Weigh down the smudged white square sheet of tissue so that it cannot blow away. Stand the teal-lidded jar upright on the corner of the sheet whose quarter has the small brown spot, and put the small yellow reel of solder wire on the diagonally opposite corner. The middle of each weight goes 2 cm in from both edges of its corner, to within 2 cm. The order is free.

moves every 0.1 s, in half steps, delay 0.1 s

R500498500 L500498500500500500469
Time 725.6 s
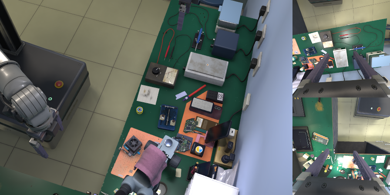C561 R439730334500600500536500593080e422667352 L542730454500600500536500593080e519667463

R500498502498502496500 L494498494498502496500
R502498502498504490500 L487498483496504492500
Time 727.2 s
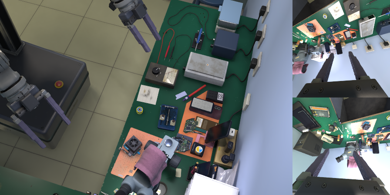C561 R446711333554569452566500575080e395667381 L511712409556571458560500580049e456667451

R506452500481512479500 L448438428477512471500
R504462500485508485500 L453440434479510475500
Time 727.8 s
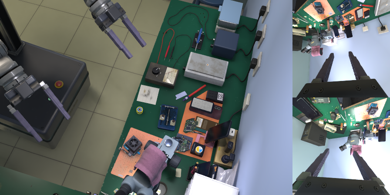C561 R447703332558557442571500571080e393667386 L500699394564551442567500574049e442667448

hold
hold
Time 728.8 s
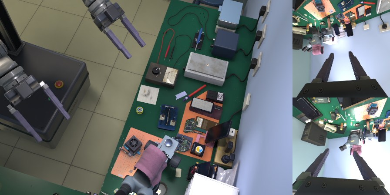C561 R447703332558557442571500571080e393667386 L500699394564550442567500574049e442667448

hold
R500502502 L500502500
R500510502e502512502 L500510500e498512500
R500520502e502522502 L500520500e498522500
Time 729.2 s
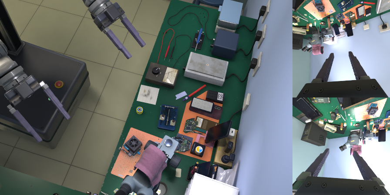C561 R447704332558557442571500571080e393668386 L500699393564550442567500574049e442668448

R500528500e502530502 L500528502e498530500
R500536500e502538500 L500536502e498538500
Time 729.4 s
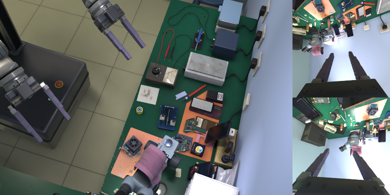C561 R447706332558557442571500571080e393671386 L500701393564550442567500574049e442671448

R500542500e502544500 L500542502e498544500
R500552502e504548500 L500552502e500548498
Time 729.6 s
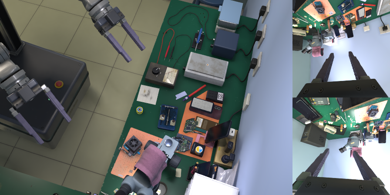C561 R447710332558557442571500571080e393675386 L500705394564550442567500574049e442675448

R500558502e506550498 L500558500e502550498
R500562500e506550498 L500562500e504550496
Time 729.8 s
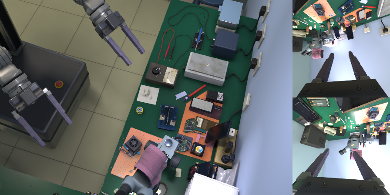C561 R447715332558558442571500571080e393680386 L500710394564550442567500574049e442680448

R500560500e506550498 L500558500e502550498
R500554500e502550500 L500554502e500550500
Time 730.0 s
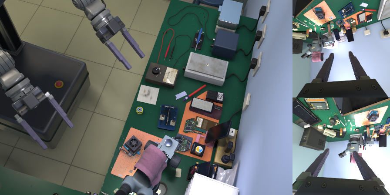C561 R447720332557559443571500571080e393685386 L500716393563551442567500574049e443685447

R500554502e502550502 L500554502e500550500
R500554502e502550502 L500554502e500550500
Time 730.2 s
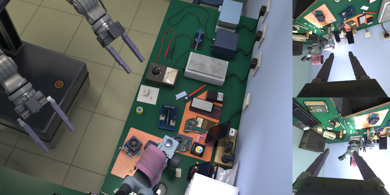C561 R447725332557559443571500571080e393690386 L500721394563551442567500574049e443690447

R500554502e502550500 L500554500e500550498
R500554500e502550500 L500552500e500550500
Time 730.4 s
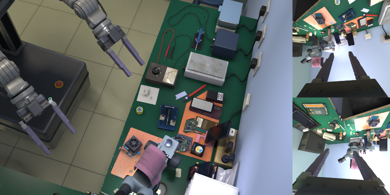C561 R447730332557559443571500571080e393695386 L500726394563551442567500574049e443695447

R500554500e502550500 L500554502e500550500
R500554500e502550500 L500554502e500550500
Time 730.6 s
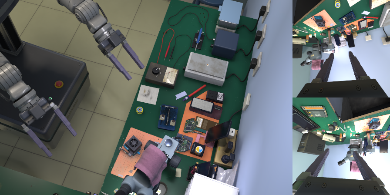C561 R447735332557559443571500571080e393700386 L500731393563551442567500574049e443700447

R500554502e502550500 L500554502e500550500
R500554502e502550500 L500554500e500550498
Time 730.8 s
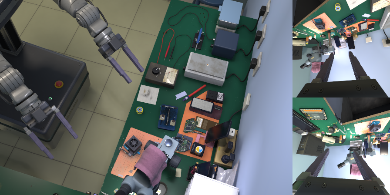C561 R447740332558559443571500571080e393705386 L500736394563551442567500574049e443705448

R500556502e502550500 L500556500e500550498
R500556500e502550500 L500556500e500550498
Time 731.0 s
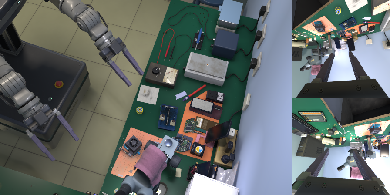C561 R447745332558559443571500571080e393710386 L500741394563551442567500574049e443710447

R500556500e502550500 L500556502e500550500
R500554500e502550500 L500554502e500550500
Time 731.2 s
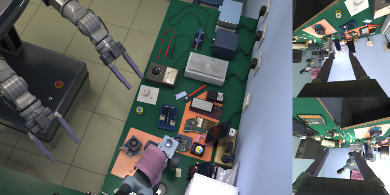C561 R447750332557559443571500571080e393715386 L500746393563551442567500574049e443715447

R500554500e502550500 L500554502e500550500
R500554500e502550502 L500552500e500550500
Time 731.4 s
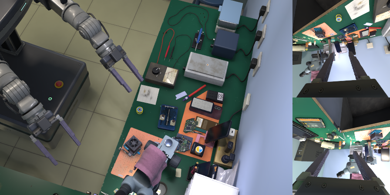C561 R447755332557559443571500571080e393720386 L500751394563551442567500574049e443720447

R500556502e502550500 L500554500e500550498
R500554502e502550502 L500554500e500550498
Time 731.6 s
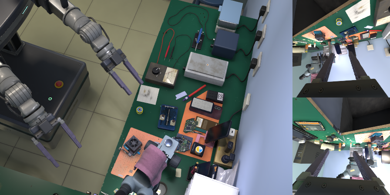C561 R447760332557559443571500571080e393725386 L500756394563551442567500574049e443725447

R500554502e502550502 L500554502e500550500
R500552500e502550500 L500552502e500550500
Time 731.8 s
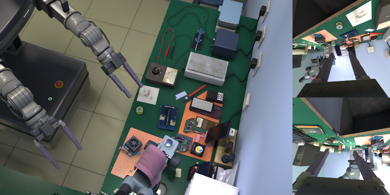C561 R447765332557559443571500571080e393730386 L500761393563551442567500574049e443730447

R500554500e502550500 L500554502e500550500
R500554500e502550500 L500554500e500550498
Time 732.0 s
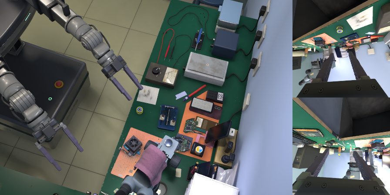C561 R447770332557559443571500571080e393735386 L500766394563551442567500574049e443735448

R500554500e502550500 L500554500e500550498
R500554500e502550500 L500554500e500550498
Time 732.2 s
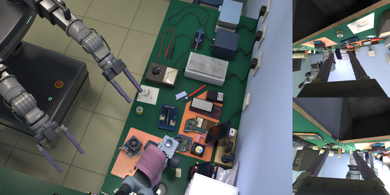C561 R447775332558559443571500571080e393740386 L500771394563551442567500574049e443740447

R500550502e500550502 L500550502e500550500
R500544502e498550504 L500544502e498550502
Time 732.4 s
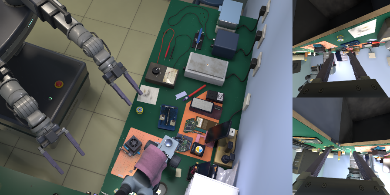C561 R447780332558558443571500571080e393745386 L500776394564551442567500574049e443745447

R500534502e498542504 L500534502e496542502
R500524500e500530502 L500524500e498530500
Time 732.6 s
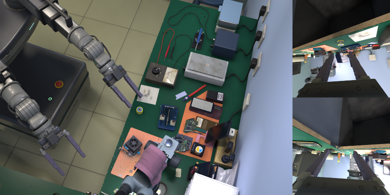C561 R447784332558557442571500571080e393749386 L500780394564550442567500574049e442749448

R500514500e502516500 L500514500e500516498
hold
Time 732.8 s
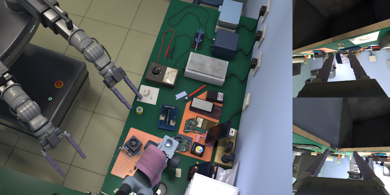C561 R447787332558557442571500571080e393751386 L500782394564550442567500574049e442751448

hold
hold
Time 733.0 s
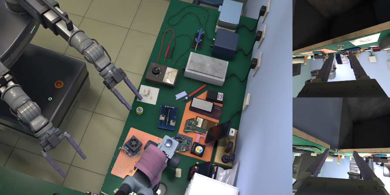C561 R447787332558557442571500571080e393751386 L500783394564550442567500574049e442751448

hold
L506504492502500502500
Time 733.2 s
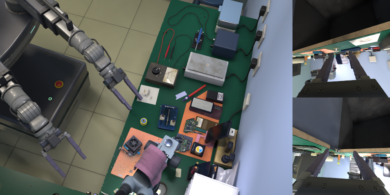C561 R447787332558557442571500571080e393751386 L500783394564550442567500574049e442751448

L513510479504500504500
L522516467506500508500
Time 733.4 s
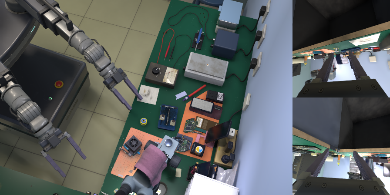C561 R447787332558557442571500571080e393751386 L500783393564551442567500574049e444751446

L526520463508500510500
L526522465508500510500
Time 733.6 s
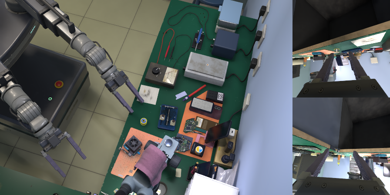C561 R447787332558557442571500571080e393751386 L503785389562554443567500574049e447751441

L521520471506500508500
L515516479506500508500
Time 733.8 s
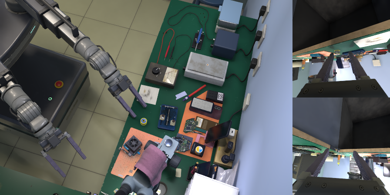C561 R447787332558557442571500571080e393751386 L505787386561557445567500574049e450751438

L511512487504500506500
L508506494
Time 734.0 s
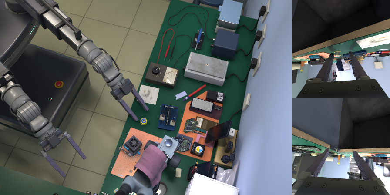C561 R447787332558557442571500571080e393751386 L507789384559560446567500574049e452751435

hold
L500500500500500500500
